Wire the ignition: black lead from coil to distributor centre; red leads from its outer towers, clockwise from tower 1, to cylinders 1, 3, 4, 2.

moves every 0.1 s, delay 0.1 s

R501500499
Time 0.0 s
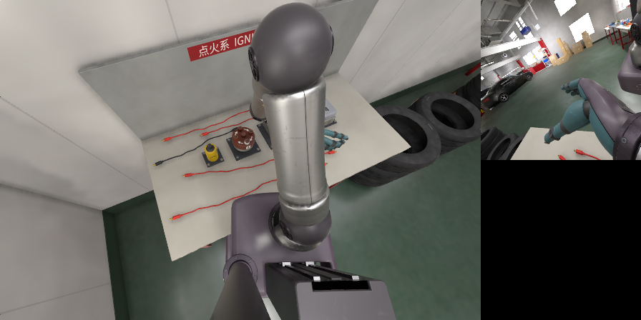C565 R573625335590533528534483408096t515488623i521606624m504606625r487607622l472604602e514541302

hold
Ri501500500r500489501l500498501
Ri502500500m501500500r500458494l502476507
Ri502500500m502500500r502437467l506446496
Rm502500500r503450448l507439468
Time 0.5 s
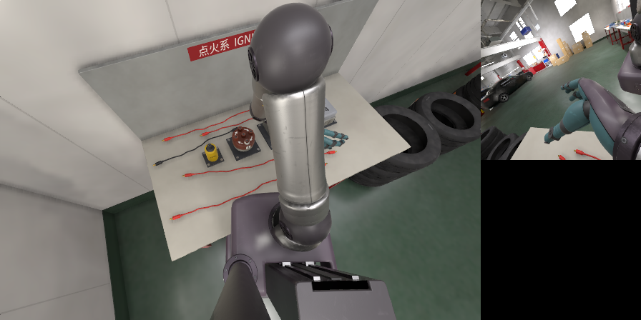C565 R573625335590533528534483408096t515488623i523605624m505606625r488562613l474576609e514541302

Rl505462455
Rl501489465
Rl500500486
Rr500500495l501500495
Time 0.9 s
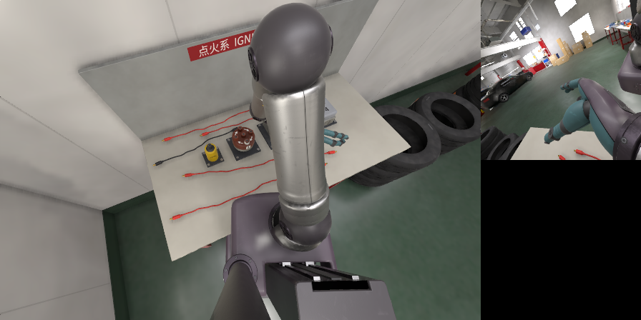C565 R573625335590533528534483408096t515488623i523606624m506606625r490540571l478538563e514541302

Rl501501496
R502499500501499500500r500501497l500501497
R502498503501497499500
R502496508502495498500
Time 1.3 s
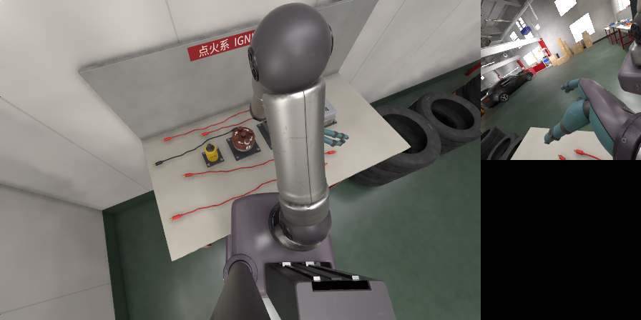C565 R573625336590532528535483408096t515488623i523606624m506606625r490540566l479539560e514541302

R502495513502493497500
R502494518503491495500
R502493523504488494500
R501491528504485493500
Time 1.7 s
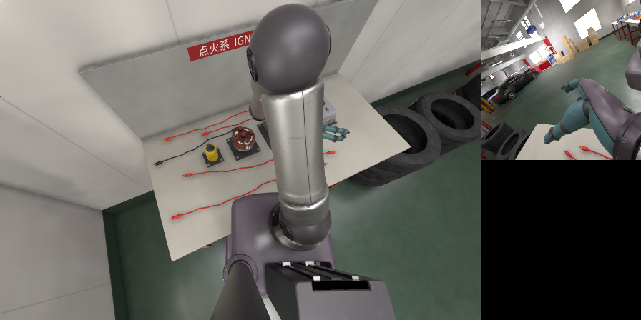C565 R573623341589528537542484411096t515488623i523606624m506606625r490541566l479539560e513541302

R499490533505482493500e498502502
R496488537505480492500e498502503
R493488542506477492500e498503503
R489487546506475491500e496503503
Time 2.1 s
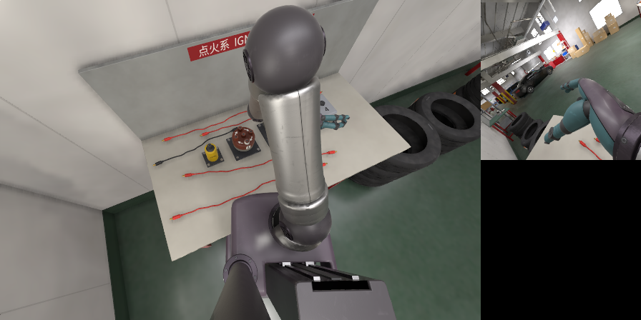C565 R572620353582518554557484419096t515488623i523606624m506606625r490541566l479539560e513542303

R483487550507472491500e494504503
R477486553507470491500e493504504
R470486555507468491500e493504504
R463487556506465492500
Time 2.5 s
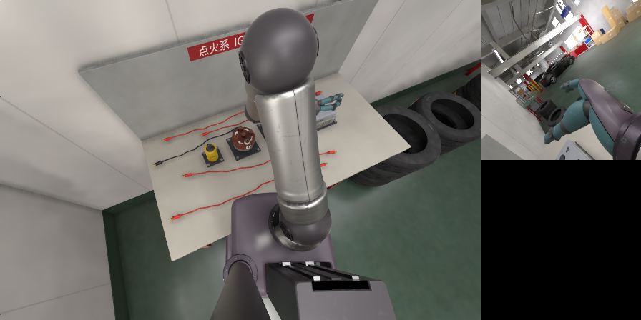C565 R565615369563507577577483438096t515488623i523606624m506606625r490541566l479539560e511543304

R454489557506463492500
R446491556505461493500
R438493554505459493500
R431495550503458493500
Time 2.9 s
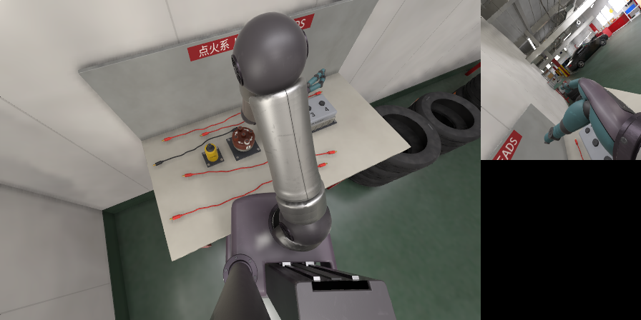C565 R549612388530498595593479471096t515488623i523606624m506606625r490541566l479539560e508545305

R428497544503457493500
R429498538502458492500e496506507
R436497532502460490500e500507510
R445497526503462488500e503507512
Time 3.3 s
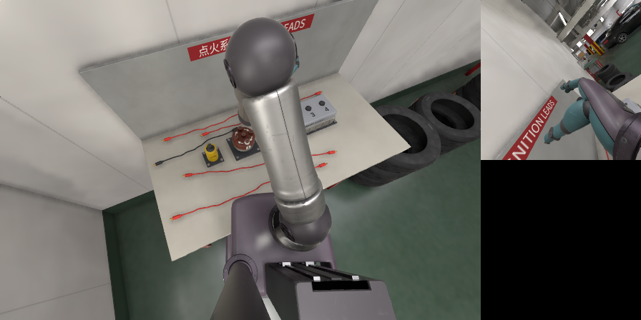C565 R526611401487495599595471511096t515488623i523606624m506606625r490541566l479539560e506547307

R455497521503464487500e505508514
R461497516504465486500e506508515
R464499513503466486500e508508516
R464501509503465486500e509509516
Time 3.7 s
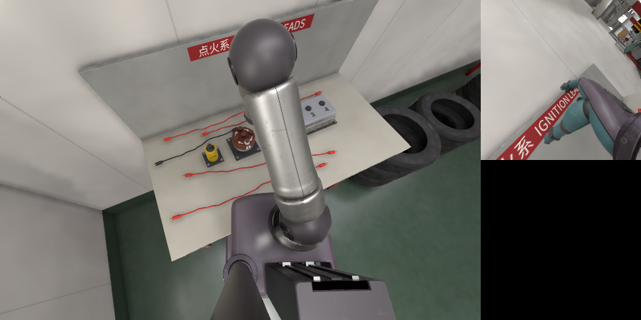C565 R511610407452496587580458542096t515488623i523606624m506606625r490541566l479539560e507549311

R463504505502464486500e510509516
R462507501501464486500e510509516
R464511496500464485500e510509516
R466515491499464485500e511509516
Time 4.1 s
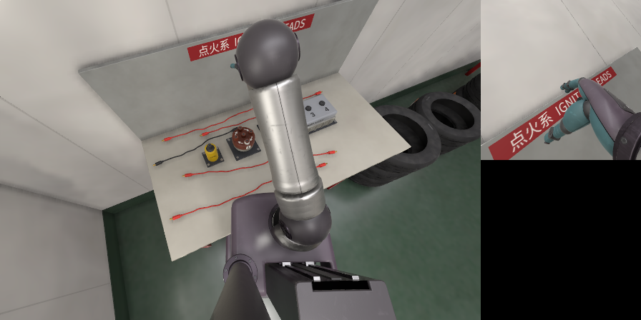C565 R497613407423504564553447567096t515488623i523606624m506606625r490541566l479539560e510552316

R472520485497464484500e511510516
R478525480495464484500e512510515
R484529475493465484500e512510515
R490533472492466484500e513510515
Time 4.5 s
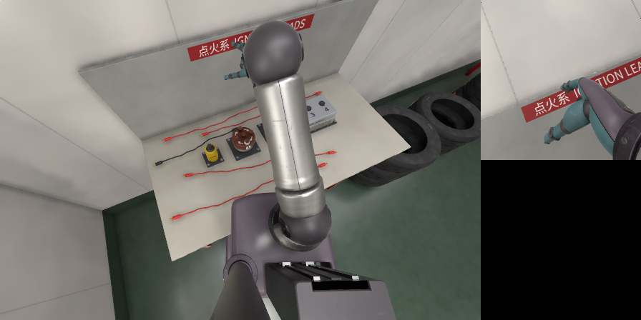C565 R488620401407520532516445582096t515488623i523606624m506606625r490541566l479539560e513555320

R495534469491467483500e513510514
R499532469492467483500e513510513
R502530470493468482500e512509512
R504526472495468482500e511509512
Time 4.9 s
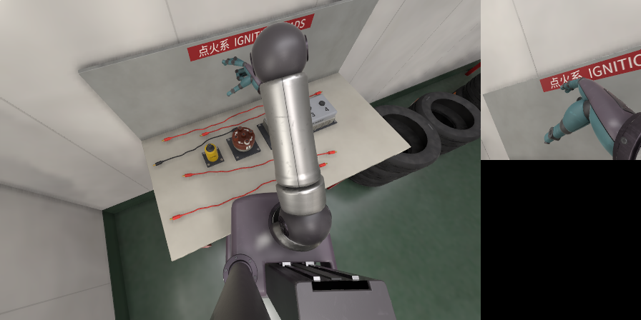C565 R486631391407537497478452585096t515488623i523606624m506606625r490541566l479539560e517557324

R507522475497468482500e510509511
R510520478498469481500e510509510
R514518481499470481500e510509510
R517516484500472481500e509508509
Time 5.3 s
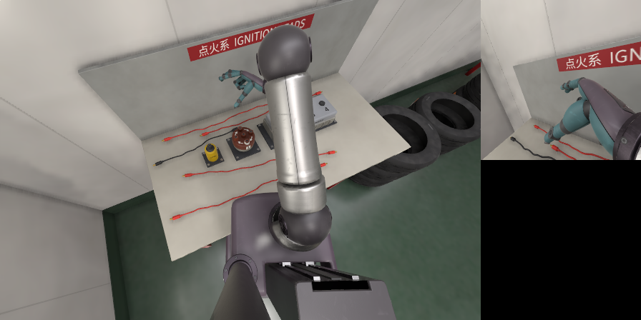C565 R489638383422553468444462574096t515488623i523606624m506606625r490541566l479539560e520560327

R521515486500474482500e509508509
R524514488500476482500e508508508
R526513490500478482500e508508508
R528511493500480483500e507507507
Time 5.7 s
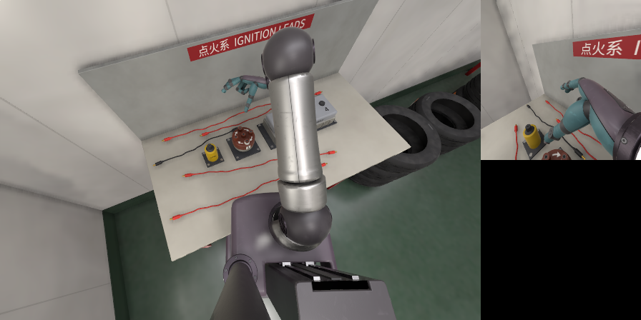C565 R496643379444566450421475556096t515488623i523606624m506606625r490541566l479539560e522562329

R528510494500483484500e507506506
R528508496500485485500e506506506
R526507497500487487500e505506505
R524505498500489488500e505505504
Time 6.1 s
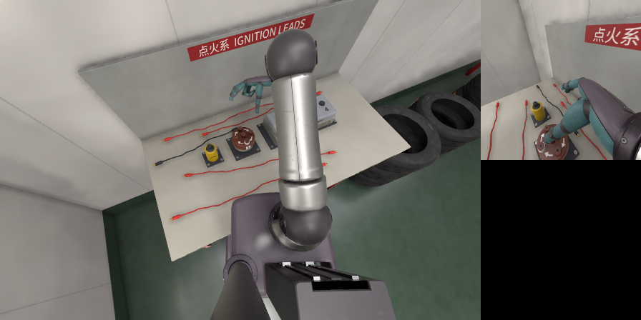C565 R505647377464573442410489541096t515488623i523606624m506606625r490541566l479539560e524564331

R521504498500491490500e504504504
R518502498500493492500e503503503
R514501499500494494500e502503503
R510501499500496495500e502503502
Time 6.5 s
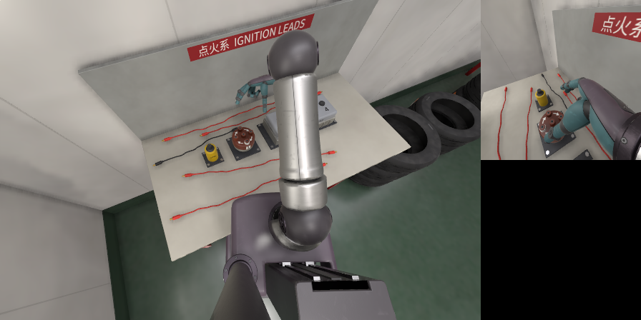C565 R511648377477576440406498533096t515488623i523606624m506606625r490541566l479539560e525564332

hold
hold
hold
hold
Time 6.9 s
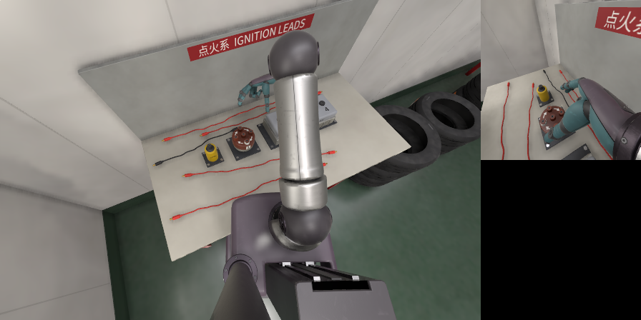C565 R512648377480577439405500531096t515488623i523606624m506606625r490541566l479539560e526564332

hold
hold
R502499498
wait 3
R501499498
hold
hold
Rt500501500i500499500m500499500
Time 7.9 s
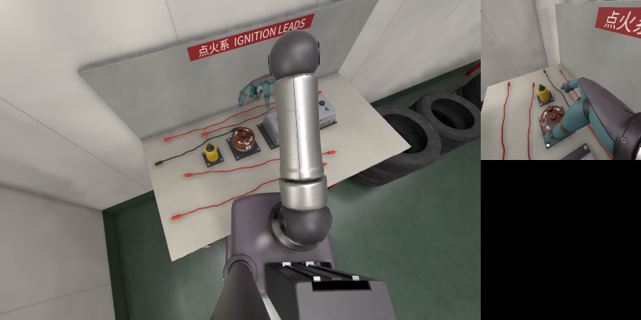C565 R513648377480577439405500532096t515488623i523606624m506606625r490541566l479539560e526564331

R499501500501501500500t500512501i500485501m500488500
R497504502503503499500
R494510505506506497500t500514501i501487500m500488500
R491515508509510495500t500511500i501489500m500488500
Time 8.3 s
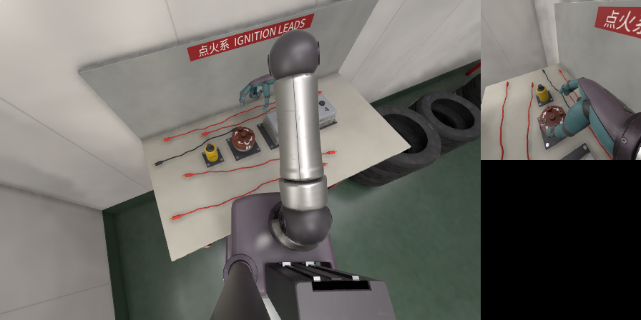C565 R512649377479578441406500534077t515500624i523590625m506594625r490541566l479539560e525564331

R488521510512513494500t500512500i500488500m500488500
R485526511514515492500t500512500i500488500m500488500
R485531512516516491500t500511500i500488500m500488500
R484533512516517489500t500510500i500489500m500488500
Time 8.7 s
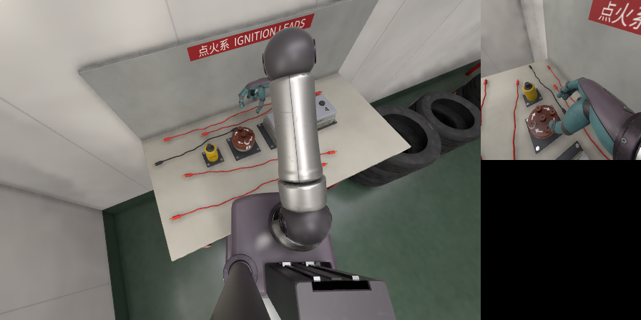C565 R507657382478586455412502547047t515515625i524575625m506579625r490541566l479539560e521561328

R485534512516518489500t500509500i500495500m500490500
R484534512515518488500t500504500i500497500m500495500
R485534511515518487500t500503500m500497500
R485535511514517486500t500503499i500498499m500498499
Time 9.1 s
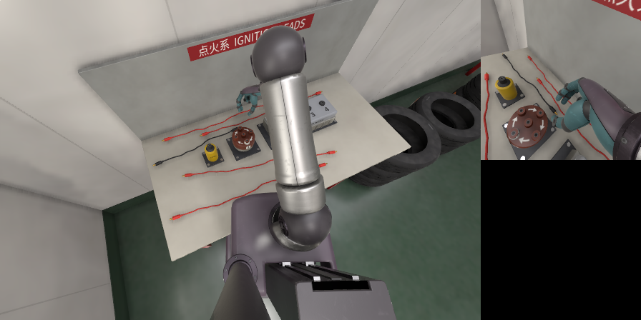C565 R502668386482595473422503563032t515522625i524569625m506569625r490541566l479539560e515559325

R485535511514517485500t501515496i499492498m500492497r500500498l500500498
R485536511513517485500t500505499i500497500m500497499r500500499l501500500
R486537510513517484500t501513497i499494499m500494498r500500497l500500498
R486537510512517484500t499493502i500505501m500504502r500500501l500500501
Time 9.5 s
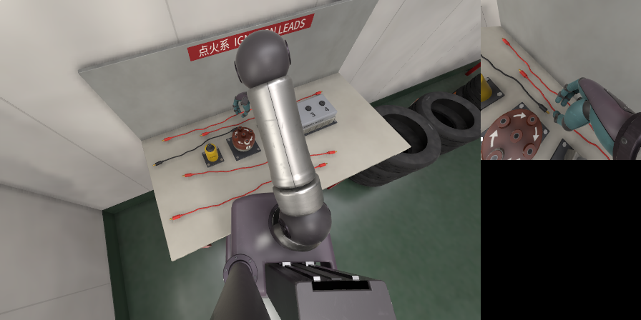C565 R498679391493599489435504576017t516532622i523564625m506564624r490541565l479539559e507560322

R488535508510516485500
R489532507508514486500t499491502
R493525505506511489500
R495518503505508492500
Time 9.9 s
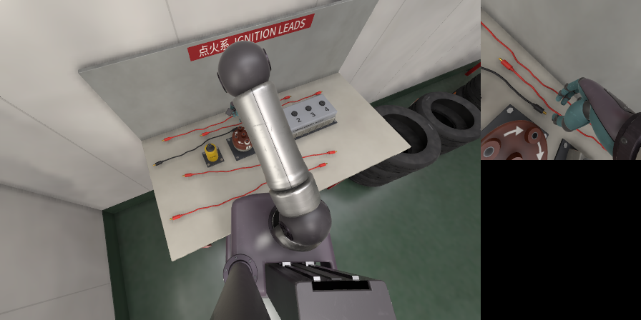C565 R495689394507600498448505585028t515526624i523568625m506568625r490540566l478539559e499565322

R497510501503505495500
hold
hold
hold
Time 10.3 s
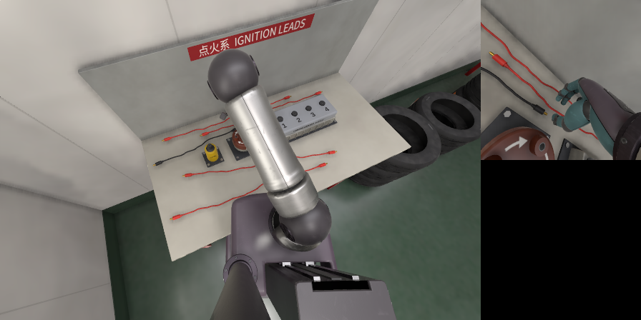C565 R494692395511599500452506588028t515525624i523568625m506568625r490540566l478539559e495567321

hold
R498505498
R495512496499500499500
R490523493498499498500
R486532491497499498500
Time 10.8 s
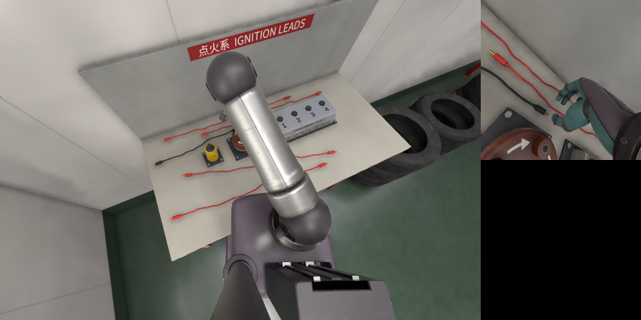C565 R493695394512599499452507587028t515525624i523568625m506568625r490540566l478539559e494569322

R487535491
R491533492e482528505
R496527494501500501500e477528500
R500519495505500503500
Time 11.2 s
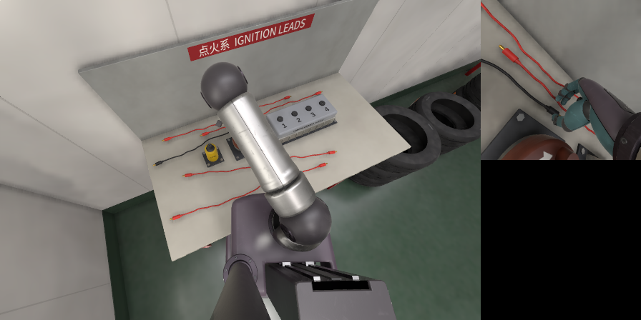C565 R490705392513599497451509587028t515525624i523568625m506568625r490540566l478539559e489577323

R501512497507500504500
R502506498508500504500
hold
hold
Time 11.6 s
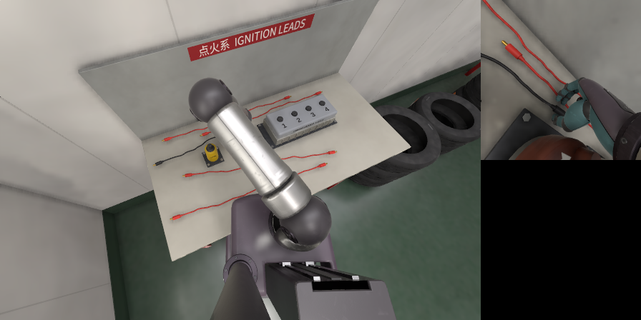C565 R490708391510599504451501587028t515525624i523568625m506568625r490540566l478539559e481584321

R502499499502500501500
R502499499
R501499499
hold
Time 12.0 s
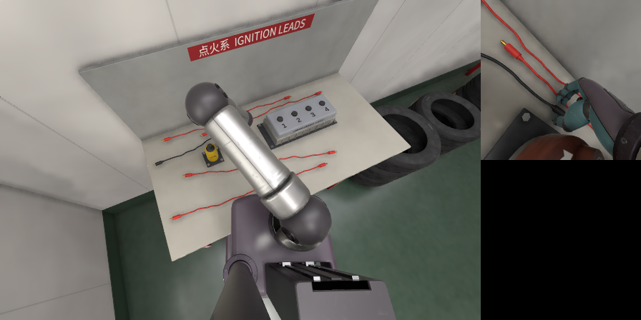C565 R490708391509599505451500587028t515525624i523568625m506568625r490540566l478539559e480585320

Rt500505500i500496500m500495500
R500501499500499500500
R500503499t500505500i500496500m500495500
Rt500504500i500496500m500495500
Rt500498500i500496500m500495500
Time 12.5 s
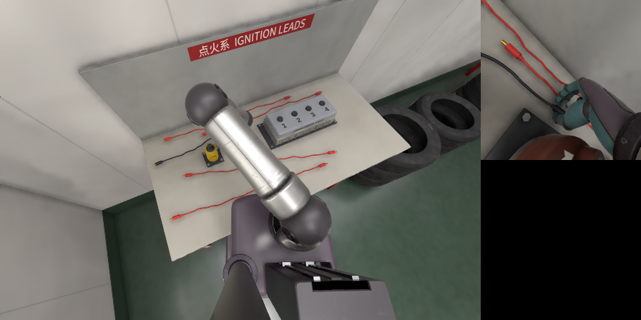C565 R490708392509599506451500587019t515530624i523564625m506563625r490540566l478539559e480585320

Ri501496500m500495500
Ri500495500m500494500
Ri500495500m500494500
Ri500495500m500500499
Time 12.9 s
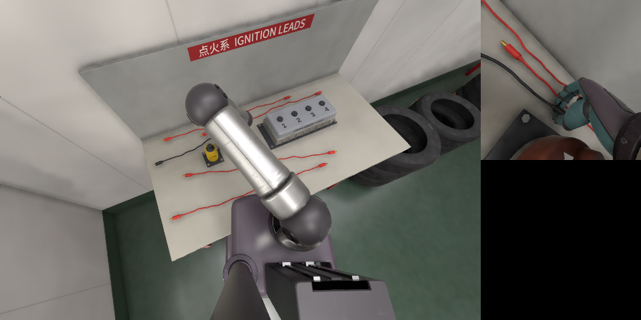C565 R489708392509599506451499587016t514527624i524561626m506556626r490540566l478539559e480585320

Ri500494500
Ri500494500
Ri500493499
Rt501505500i499497499m500499500
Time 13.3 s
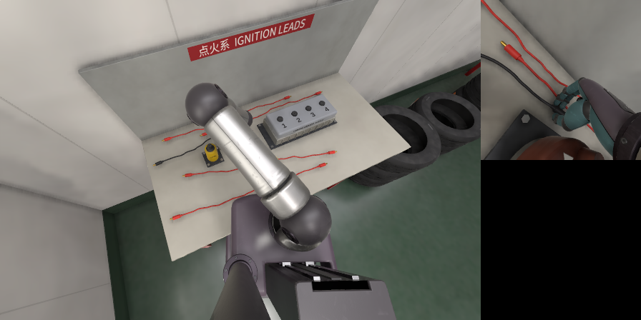C565 R489708392508599506451499587015t515527624i524556626m506557625r490540566l478539559e480585320

Rt501512498i499495498m500496499r500500498l501500498
Rt502519495i498493497m500493497r500500497
Rt502518494i498491496l501500497
Rt502518495i498489496m499491497r500500497
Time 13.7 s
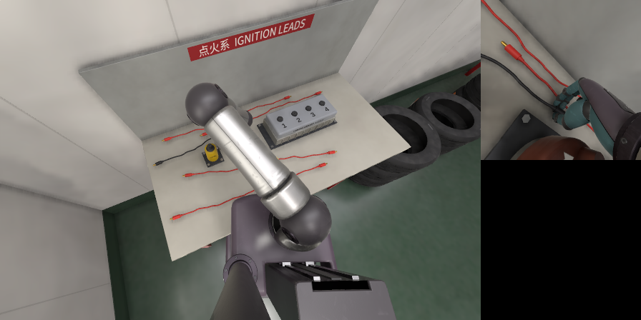C565 R489708392509599506451499587011t514530624i524555626m506556625r490540564l479539558e480585321

R502500497r500500497l501500497
R502496497m499491496
R502486497m500492496r500500497l500500498
R502475498l500500498
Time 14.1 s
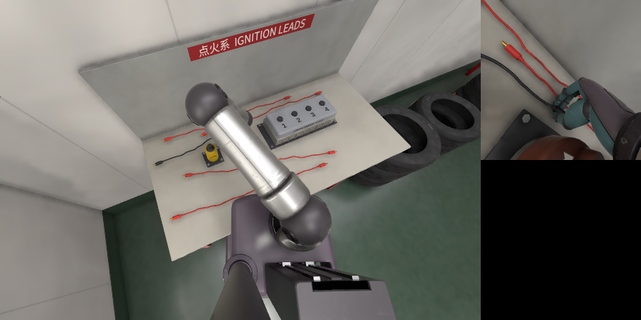C565 R489708391509599505450500587010t514530625i525554626m506555625r491540561l480539555e480584320

R501469499t502513496i497493497m500495497r499500497
R501470499l500501498
R501479499r500501498
R501487499l500501499
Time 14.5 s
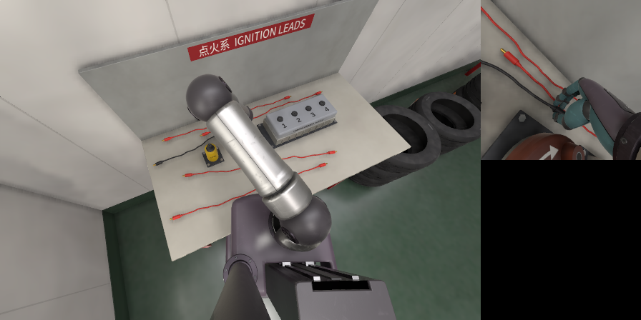C565 R490700391509599506450500587011t514529624i524555626m506555625r490540558l479540552e484576318

hold
Rr499501499l500501499
hold
hold
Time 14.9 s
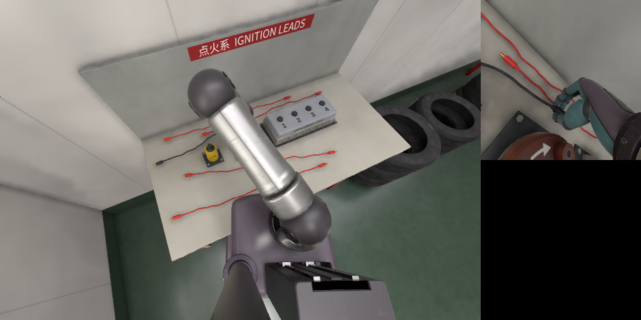C565 R490698391509599505451500587011t515529624i524555626m506555625r490542556l478541551e484574318

R500498498499501502500r500502499l500501500
R498497496498502504500
R494494493496503508500
R491491490494505512500e518486505
R487487487492507516500e524483507
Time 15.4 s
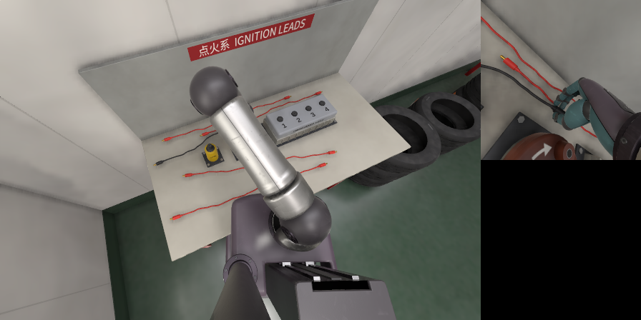C565 R488697390505600503452500588011t515529624i524555626m506555625r490543556l478542551e488572319

R486485484490508520500e527482507
R485483482490509522500e528482507
R485482481490509523500
R486482480491510524500
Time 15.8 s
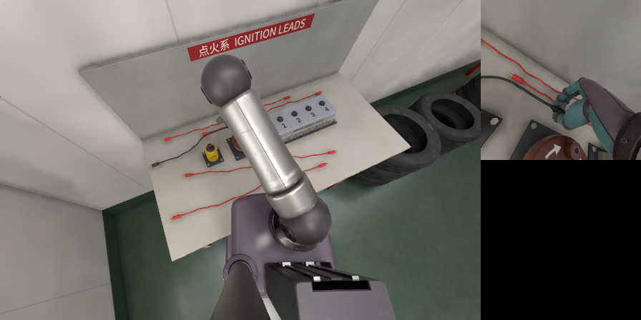C565 R483693385485599494460500592011t515529624i524555626m506555625r490543556l478542551e495566321

R487482479491510524500
R488482479492510524500
R488481479492509525500
R489481478493509525500
